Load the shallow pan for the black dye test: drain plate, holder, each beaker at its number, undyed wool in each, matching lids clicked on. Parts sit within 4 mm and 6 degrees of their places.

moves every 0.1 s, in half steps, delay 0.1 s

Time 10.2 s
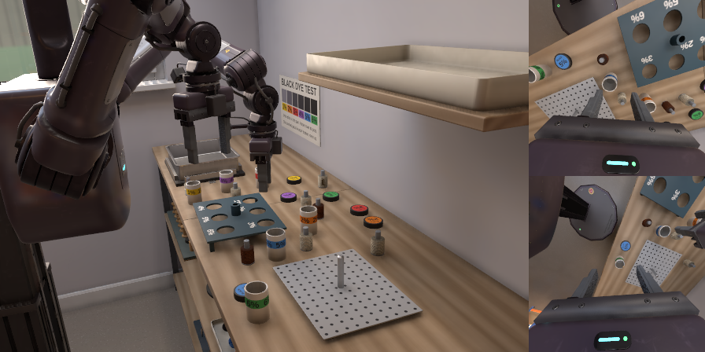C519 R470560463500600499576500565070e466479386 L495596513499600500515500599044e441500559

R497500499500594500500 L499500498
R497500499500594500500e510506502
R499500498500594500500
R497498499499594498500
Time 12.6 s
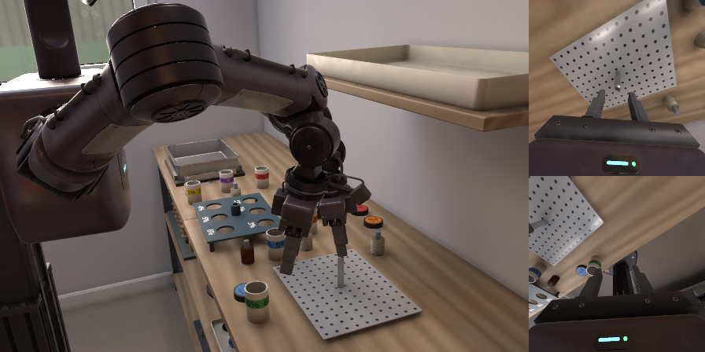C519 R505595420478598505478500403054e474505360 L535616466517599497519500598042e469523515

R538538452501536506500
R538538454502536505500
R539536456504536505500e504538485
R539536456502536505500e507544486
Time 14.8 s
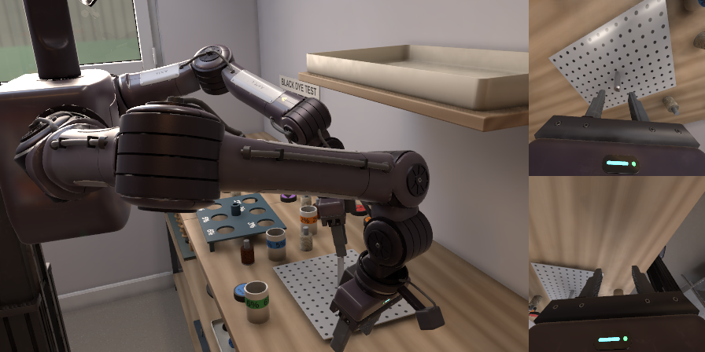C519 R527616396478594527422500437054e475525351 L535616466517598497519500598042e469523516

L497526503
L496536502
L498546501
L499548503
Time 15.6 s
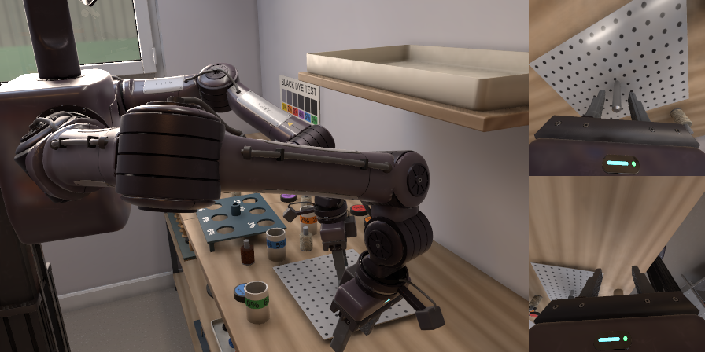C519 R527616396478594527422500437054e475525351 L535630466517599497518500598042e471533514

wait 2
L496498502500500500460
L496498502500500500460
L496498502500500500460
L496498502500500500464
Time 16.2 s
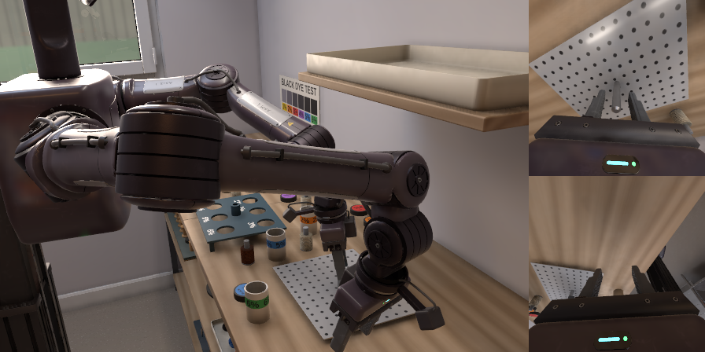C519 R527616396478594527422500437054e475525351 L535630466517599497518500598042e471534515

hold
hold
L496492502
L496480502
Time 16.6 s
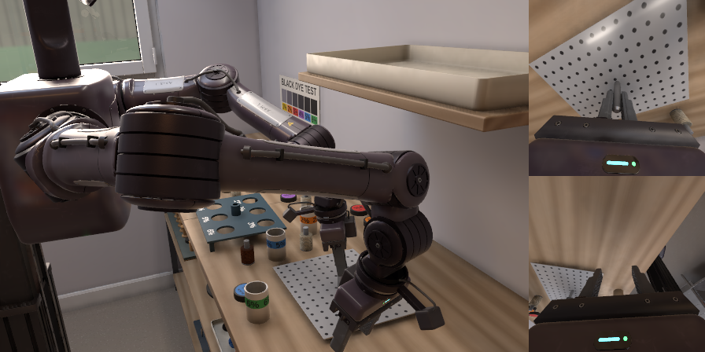C519 R527616396478594527422500437054e475525351 L535630466517599497518500598014e471534515

L496456502
L495428504
L486410517
L472406535e485442549
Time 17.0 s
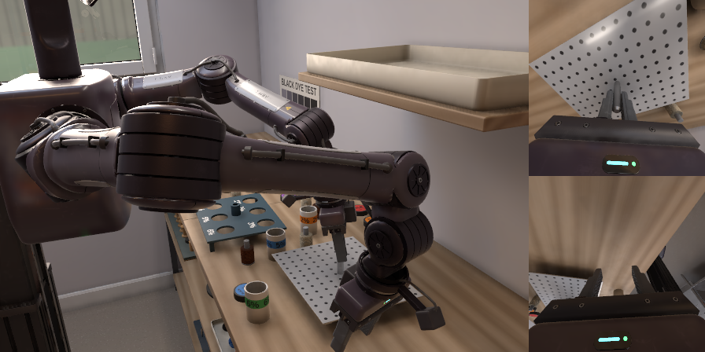C519 R527616396478594527422500437054e475525351 L535619467517599497518500598014e470529516

L459420554e478446567
L448436570e471456581
L441454578e465468588
L438466581e461476588
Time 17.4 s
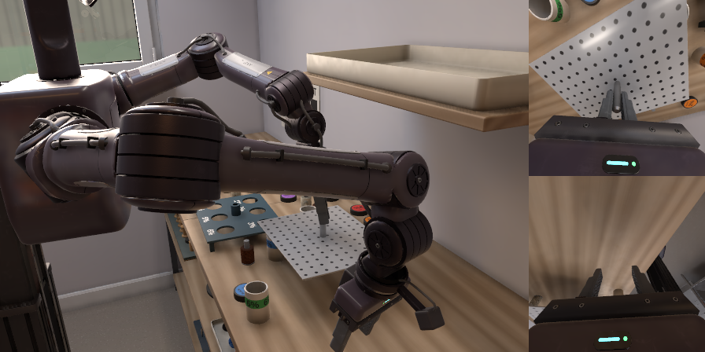C519 R526616396478594527422500437054e475525351 L526603480517598497519500598014e465517532

L435478584500500500500e454482587
L435484584e449490585
L436490586e444498580
L436494586e438500577
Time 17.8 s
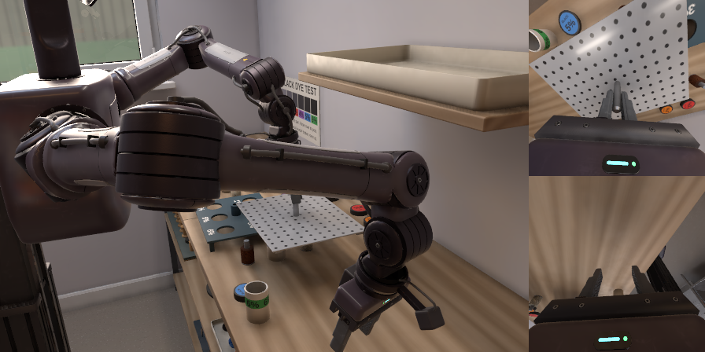C519 R526616396478594527422500437054e475525351 L512599498518598497519500598014e454512553

L434498587e434504572
L433500585e429510570
L435504584e425514563
L436506586e422518555
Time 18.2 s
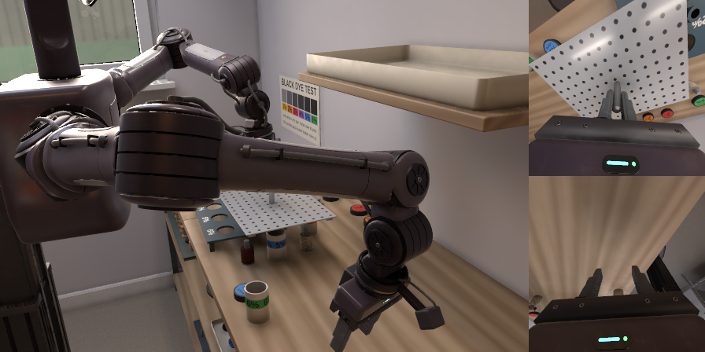C519 R526616396478594527422500437054e475525351 L499599515518598497519500598014e438513570

L442506575e427522547
L454506558e441520534
L471504537e463514519
L487500515e489504505
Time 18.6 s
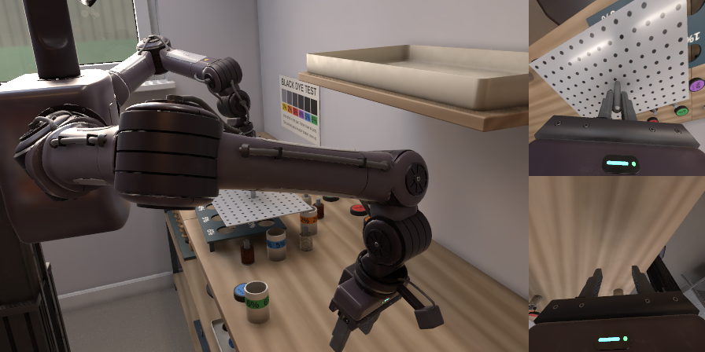C519 R526616396478594527422500437054e475525351 L487601532517598497519500598014e421518581

L496498502
hold
hold
B500501500
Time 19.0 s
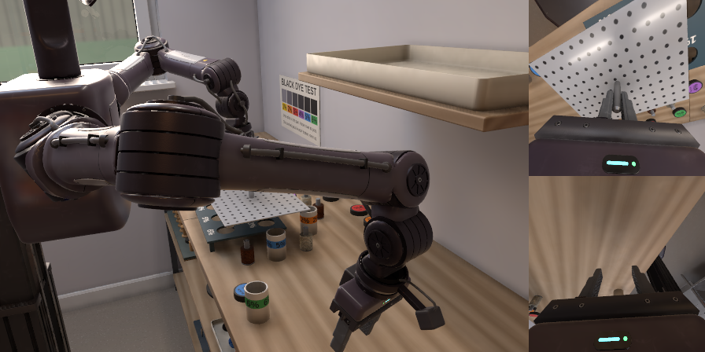C519 R527616396478594527422500437054e475525351 L486601533517598497519500598014e419519582

B500506500
B499512500
B498519500
B498525500
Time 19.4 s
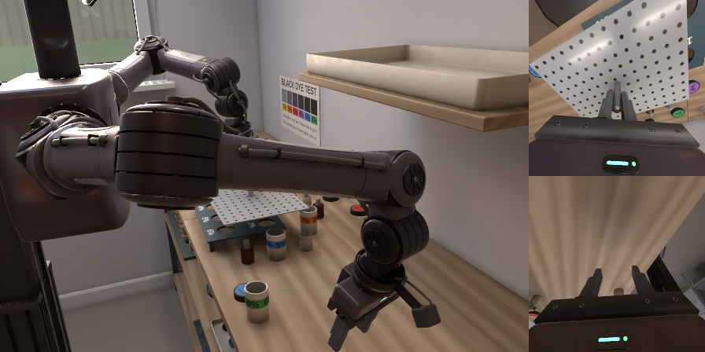C519 R526616398478594527422500437054e474525354 L485601536517599497519500598014e418519585

B498531500
B497536500
B497541501
B497546501
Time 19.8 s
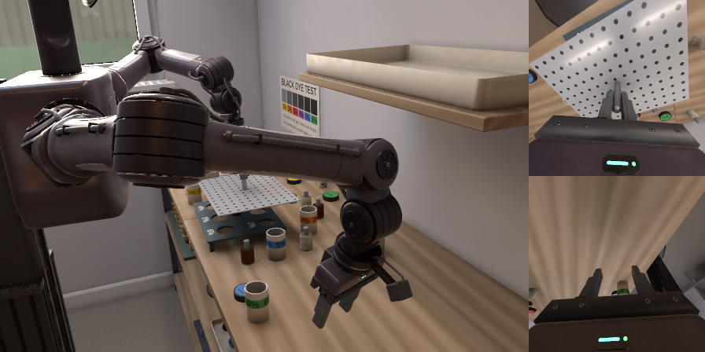C519 R521616413478594527422500437054e470525366 L480601550517598497518500598014e413519597

B496551500
B496555500
B496559500
B495561500
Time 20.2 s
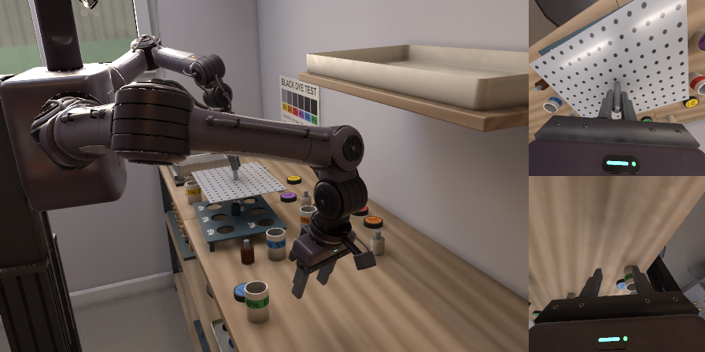C519 R513616435478594527423500437054e463525388 L472601572517598497518500598014e406519618

B495564500
B495566501
B495568501
B495569501
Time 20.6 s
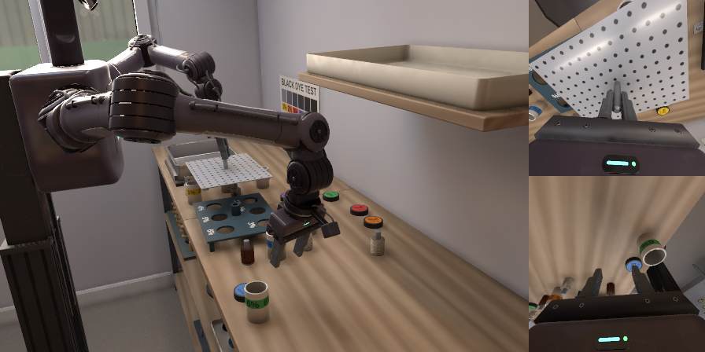C519 R503616463478594527423500437054e453525415 L462601600517598497518500598014e396519646

B495570500
B494570500
B494569500
B495567501
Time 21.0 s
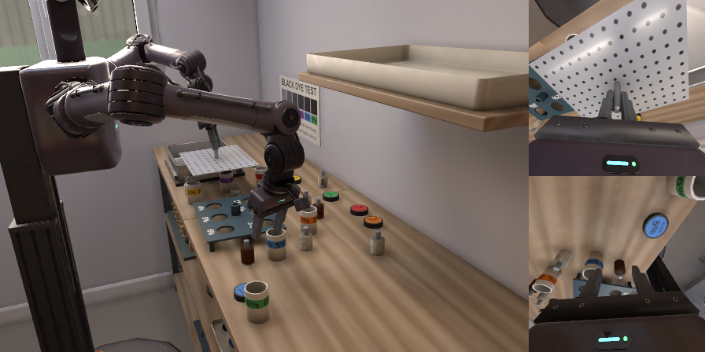C519 R493616493478594526423500437054e443525444 L452602630517598497518500598014e386519675

B496565500
B495563500
B495561500
B496557501
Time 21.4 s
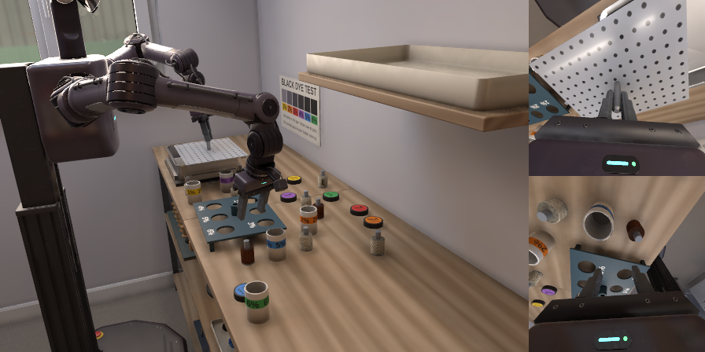C519 R484616517478594526423500437054e433525473 L443601655517598497518500598014e376519703

B496553500
B496549500
B497544500
B497539501
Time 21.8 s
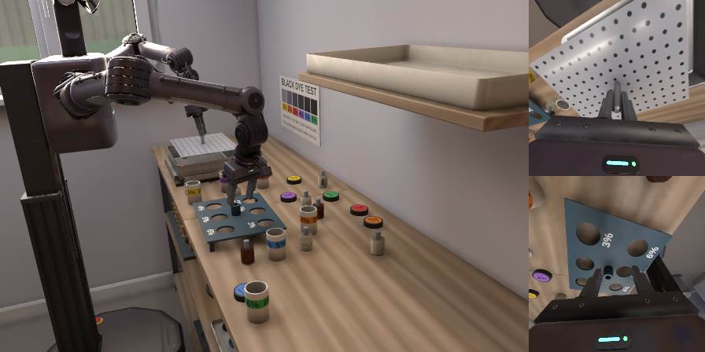C519 R475616543478594526423500437054e425525495 L434602680517598497518500598014e367519726

R498500496 B497534500
B498528500
B499522500
B499516500
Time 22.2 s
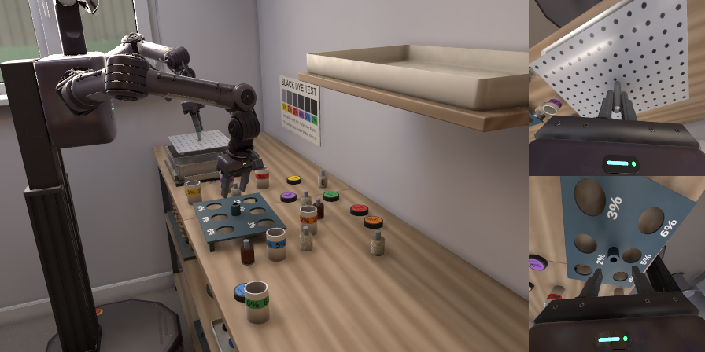C519 R470616557478594526423500436054e420525510 L429602694517598497518500598014e362519741

B499510500
hold
hold
hold
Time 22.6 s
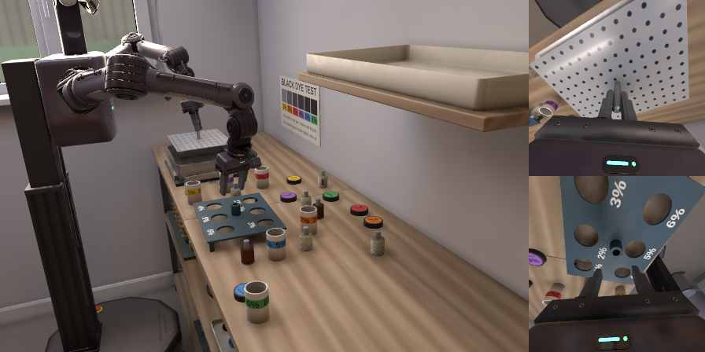C519 R469616560478594526423500436054e418525515 L428602697517598497518500598014e361519746

hold
hold
hold
hold
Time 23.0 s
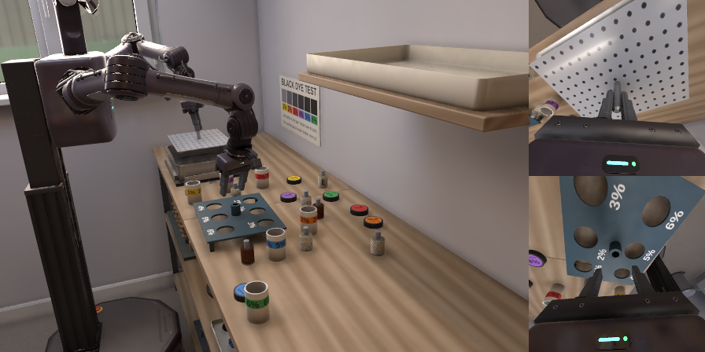C519 R469616559478594527423500436054e418525515 L428601697517598497518500598014e361519745

hold
hold
R504528494 L500526491
R507556490e518528510 L502552486
R506564493e517536508 L502554490
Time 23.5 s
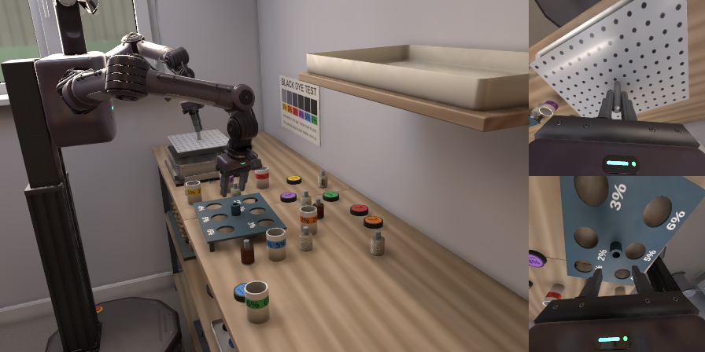C519 R470618559478594527423500436054e419526515 L428604696517598497518500598014e362519745

R501554497e514538507 L500540496
R497534499 L496540500
R496516500 L494544501
R496504502 L494548501
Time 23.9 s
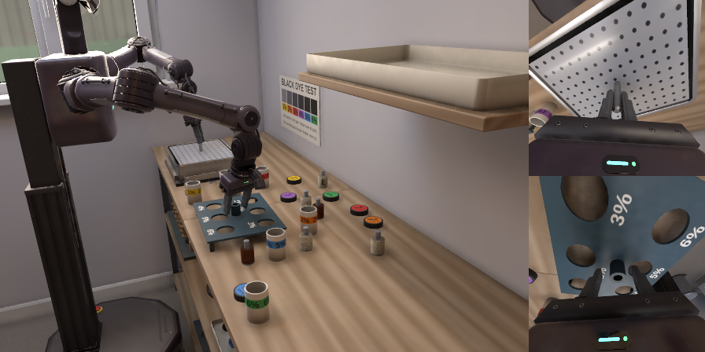C519 R471630558477594527423499436054e421533516 L429615695517598497518500598014e366523745

L498544501
L498530501
L498514501
hold
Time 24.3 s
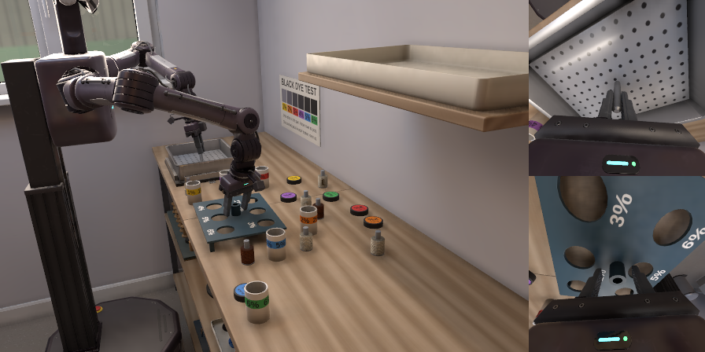C519 R471631558478594526423500436054e422533516 L429625695517598497518500598014e368527745

hold
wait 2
R498498501500500500460 L498500501500500500529
R498498501500500500460
R497498499500500500460
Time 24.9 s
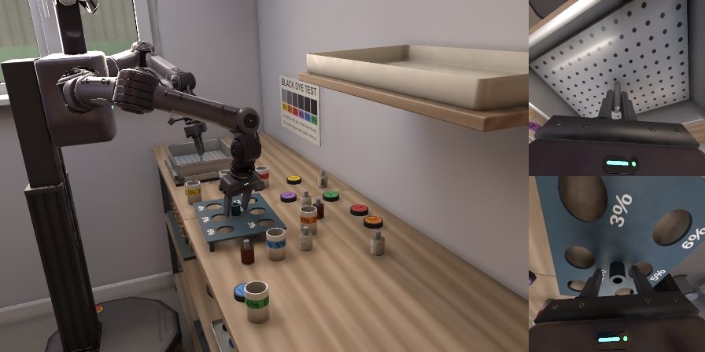C519 R471631558478594527423500436054e422533516 L429626695517599497518500598014e368528745

hold
R498498501499500498460
R498498501499500498466
hold
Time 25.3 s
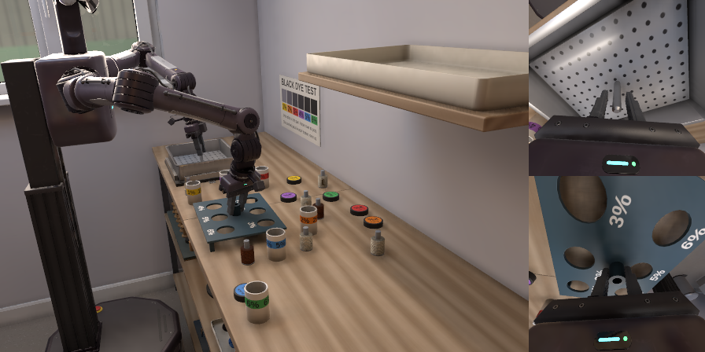C519 R471631558478594526423500436026e421533516 L429626695517599497518500598039e368528745

hold
R496496502 L497494499
R496486502 L497474499
R497470503 L496454502e491478500
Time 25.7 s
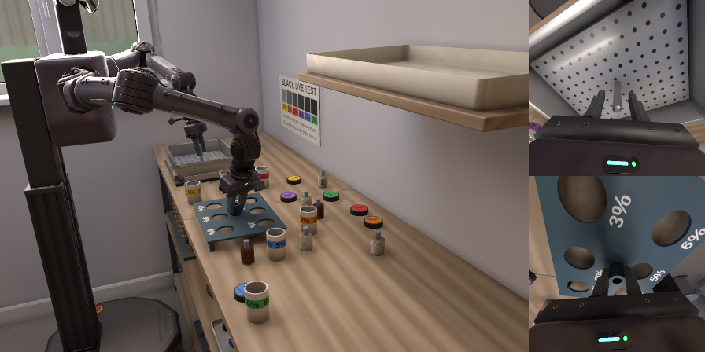C519 R471631558478594526423500436026e421533516 L429625695517599497518500598043e368528745

R494442511 L496444502e490474498
R489422525 L496444506e488478499
R484416547 L497450523
R478422567e504472509 L500458544500500504500
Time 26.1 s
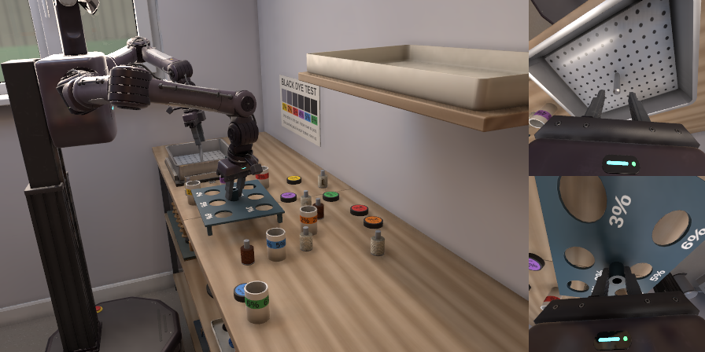C519 R469618562479594526423500437026e419530514 L429613695517598497518500598043e365523745

R472436583501498502500e513474518 L502470572501500506500
R472450592e520482524 L503482593501500506500
R469460596500498500500e524486529 L503490602501500508500
R467466596e524476533 L503494604503500507500
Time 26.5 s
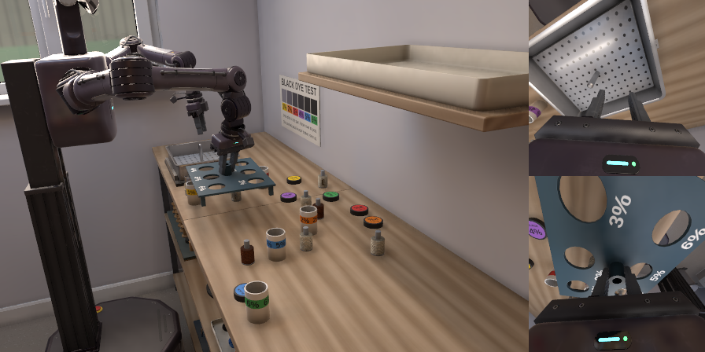C519 R465606578478594526423500436026e420526517 L429607710513599497518500598043e358522747

R467474596e525468541 L503498602503500507500
R467476596502498499500e529478544 L504498599502500505500
R468480598e532484551 L504498601502500505500
R468484598 L502502600501500508500
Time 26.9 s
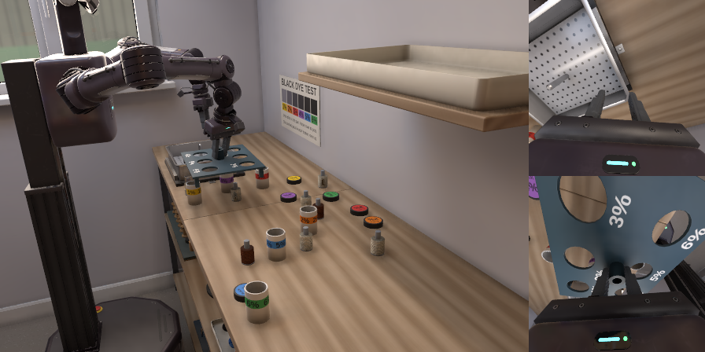C519 R457600603478594526424500435026e426520524 L431607736507600498518500598043e354522748

R466488599 L504504599501500508500
R466490599 L505504597502500505500
R468492598501498502500 L503504578504500505500
R468494598 L501502555503500503500
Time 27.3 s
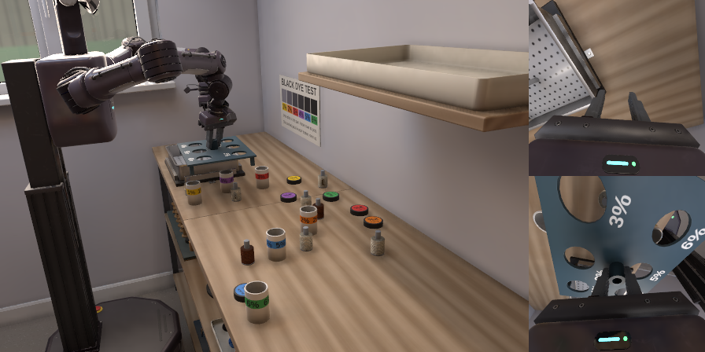C519 R450598625478594525424500435026e433519537 L432608758502600499518501598043e358523747

R467496596502498499500 L497500528
R467498596 L497496508
R466500595
R467502596
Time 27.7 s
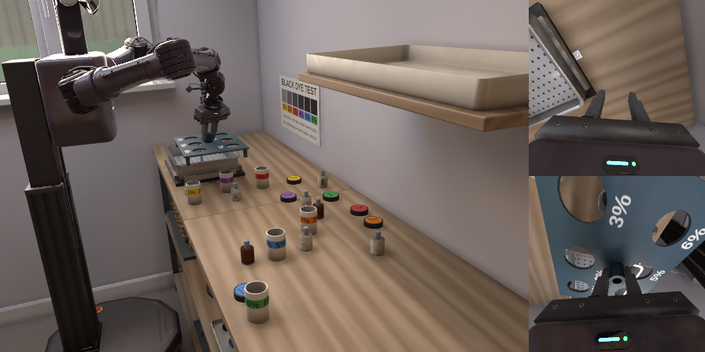C519 R443598645477594525425500434026e439519555 L432609764501600500518500598043e361523746

R467504596502498499500
R467506596
R467508596e490506599
R467510596e482506600
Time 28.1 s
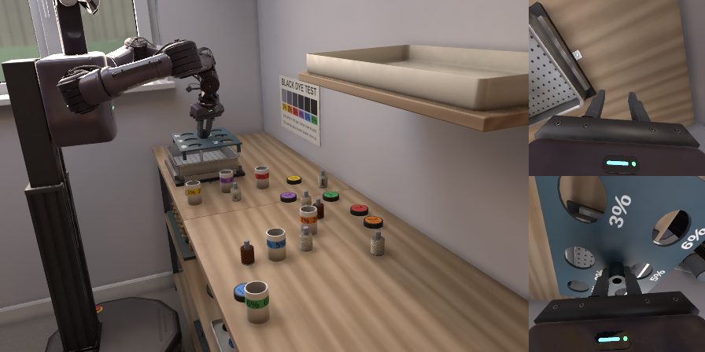C519 R435600670477594525425500434026e440521576 L432608764501600500518500598043e361523746

R468516594e476514601 Le515494493
R470520588500498500500e470518597
R475526571e470520579
R483528550e476522557
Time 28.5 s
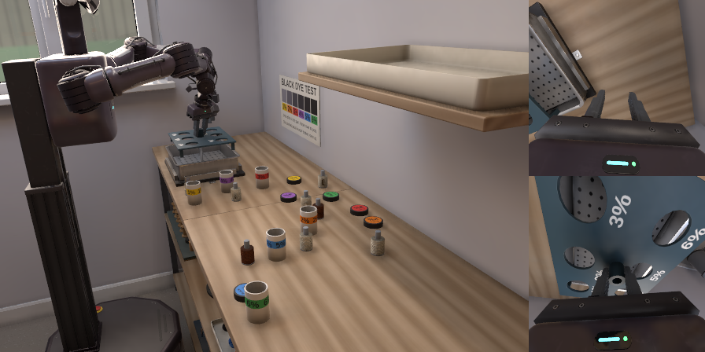C519 R428605692477594525426499433026e435524598 L432608764501600500518500598043e361522746

R492518521502500499500e484514533 L498498495
R499506503
R499500494
hold
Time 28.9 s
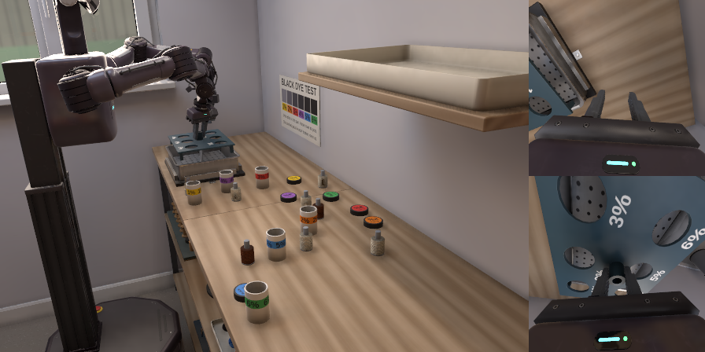C519 R427609697477594525426500433026e432527605 L432608764501600500518500598043e361522746

hold
hold
hold
hold
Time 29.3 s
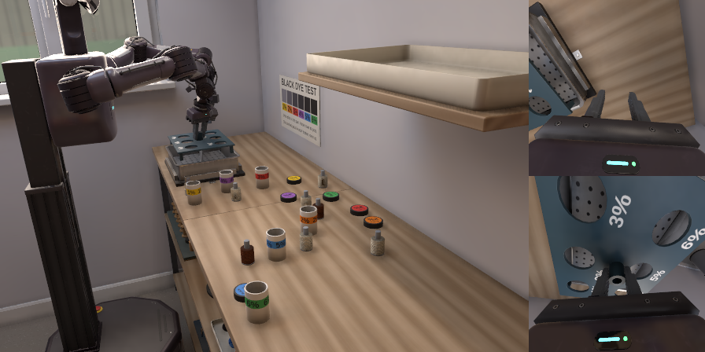C519 R427609697477594525426500433026e432527605 L432608764501600500518500598043e361522746

R499498492 L499496494
R500498491
R499496494 L499498494
hold
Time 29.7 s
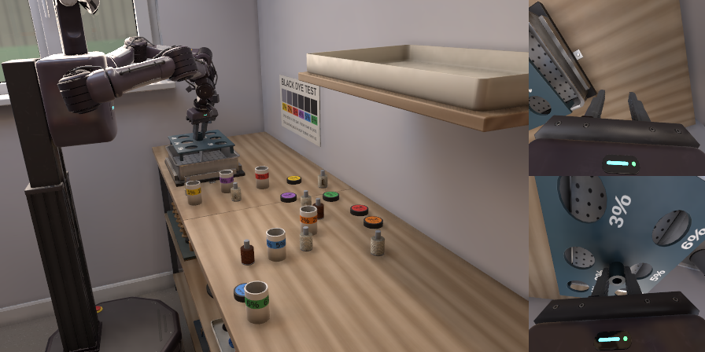C519 R427609696477594525426500433026e432527605 L432608763501600500518500598043e361522746

hold
hold
R498500495
R497508493
R498524495
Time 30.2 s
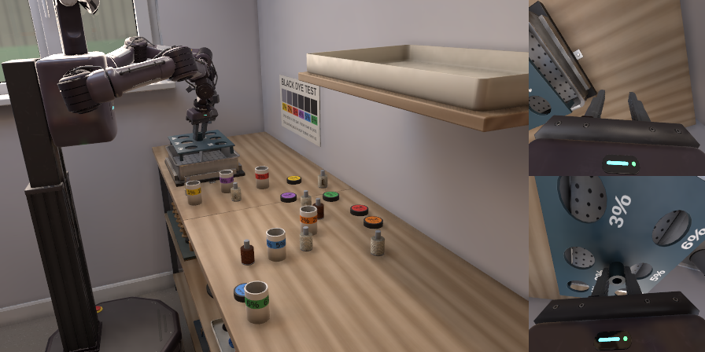C519 R427610696477594525426500433026e432527604 L432608763501600500518500598043e361522746

R498538496
R498550496
R498556496
R498538496
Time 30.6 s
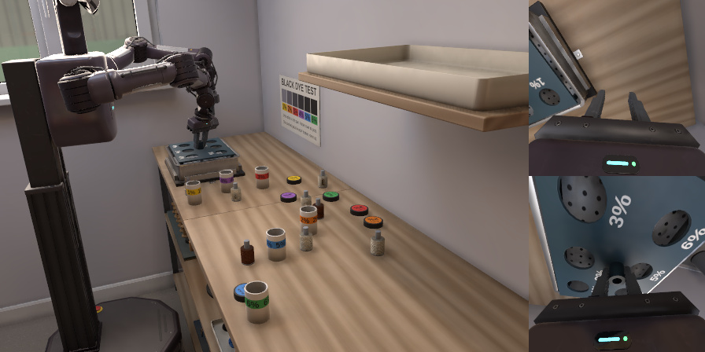C519 R427618696477594525426500433026e433532605 L432608763501600500518500598043e361522746

R497516497
L497496497
hold
hold
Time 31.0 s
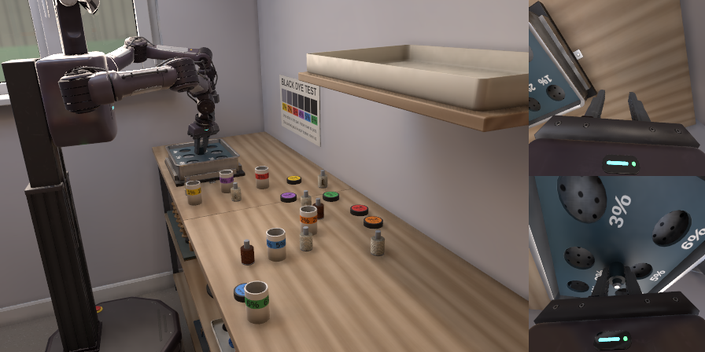C519 R427624696477594525426500433026e432535606 L432608763501600500518500598043e361522746

R501498497
R504496498
R504496498
hold
hold
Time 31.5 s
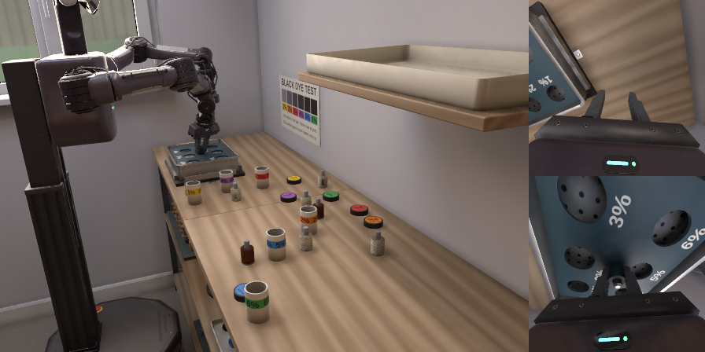C519 R427624696477594525426500433026e432535606 L432608763501600500518500598043e361522746

hold
R498498496500500500540 L498498496501500502525
R498498496500500500540
R498498496500500500540 L497498497500500500500
R498498496500500500540
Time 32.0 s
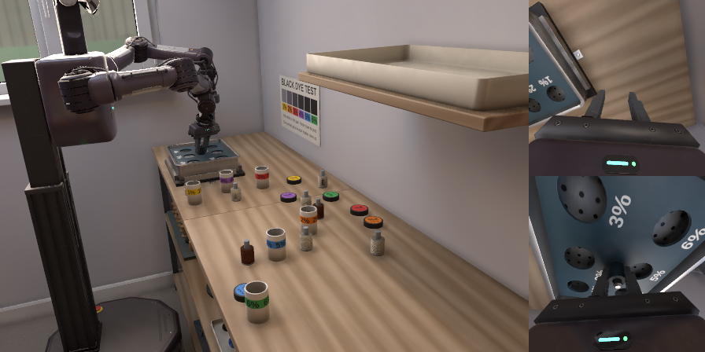C519 R428624696477594525426500433026e432535606 L432608763500600500518500598043e362522746

R498498496500500500540
R498498496500500500527
hold
hold
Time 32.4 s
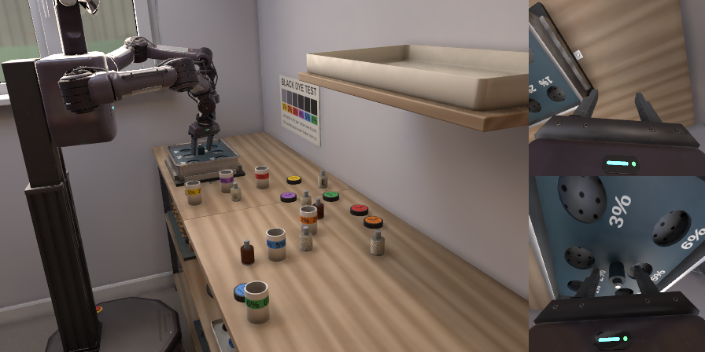C519 R428624696477594525426500433063e432535606 L432608763500600500518500598068e362522746

R498488496
R498466496
R498452496 L497496479500502500500
R497450497 L498496448499504498500
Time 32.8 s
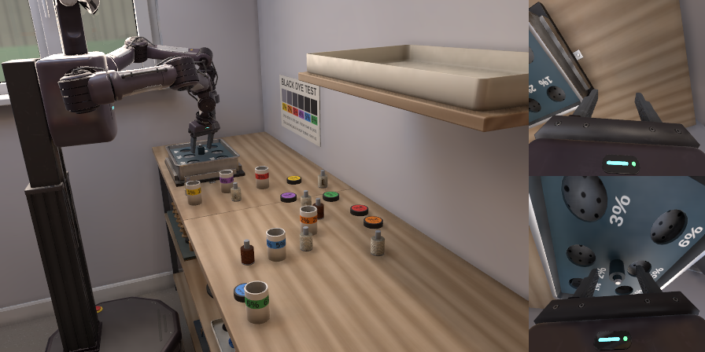C519 R428620696477594525426500433068e433533606 L432609763500600500518500598068e362522746

R506454484500504500500 L498498419499506498500
R519462460503510501500 L498498400501510497500e497494499
R537472437503518501500e528484432 L499498391500510496500e501492497
R548480417502522504500 L500498388498510496500
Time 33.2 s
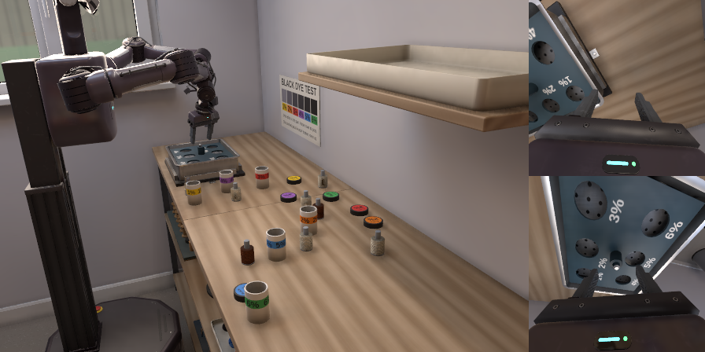C519 R429612694478594526424500435068e435529600 L432608751501600500522500598068e359522747

R553484408502524504500 L500500390498510496500
R553490410503524501500 L499500391498510496500
R553494410503524501500 L499500391497510497500e530494489
R553494408503524501500 L499500391497510497500e540488482
